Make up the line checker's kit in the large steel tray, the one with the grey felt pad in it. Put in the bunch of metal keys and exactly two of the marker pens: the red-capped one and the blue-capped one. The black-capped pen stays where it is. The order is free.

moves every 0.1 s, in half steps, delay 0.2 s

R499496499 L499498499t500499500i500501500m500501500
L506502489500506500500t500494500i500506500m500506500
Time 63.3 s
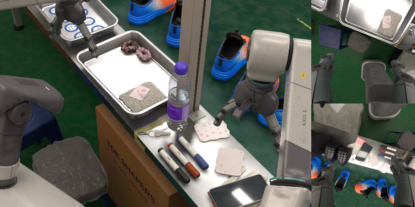C546 R557721440500600500419500558126t500425646i512574647m488574647e550704355 L447739537500600500581500442126t500575645i512426647m488426647e355702512

L519508473500518500500t500488500i500512500m500512500
L533514457500528500500t500488500i500512500m500512500
L543518447500534500500t500490500i500511500m500511500
L547520440500538500500t500493500i500511500m500511500
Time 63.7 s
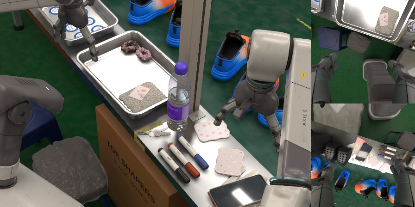C546 R557721440500600500419500558126t500425646i512574647m488574647e550704355 L451741532500600500574500433110t500564646i512437647m488437647e358702512

L547520440500540500500t500495500i500511500m500511500e544496502
R496498499 L549520438499540499500t500495500i500511500m500511500
L547520440499538499500t500494500i500511500m500511500
L547522440499538499500t500493500i500511500m500511500
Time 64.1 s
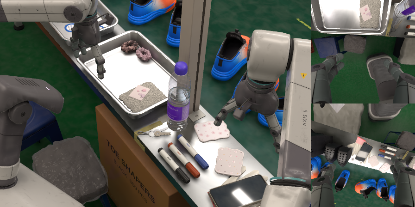C546 R557721440500600500419500558126t500425646i512574647m488574647e550704355 L461745520500600500552500415090t500557646i512450647m488450647e366701513

L546520441501538499500t500492500i500511500m500511500
L546520441501540499500t500491500i500512500m500512500e552504499
L547520443499540499500t500491500i500512500m500512500e554500495
L549522441499540499500t500491500i500512500m500512500e561508496
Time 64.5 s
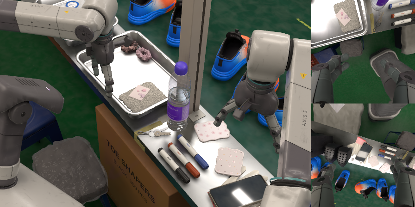C546 R557721440500600500419500558126t500425646i512574647m488574647e550704355 L473751506500600500522500403065t500546646i512464647m488464647e376702513

L550522443500538500500t500491500i500513500m500513500e561514496
L549522447500538500500t500489500i500506500m500506500e567514494
L551520447499538499500t500488500i500506500m500506500e562510489
L551522450499538499500t500487500
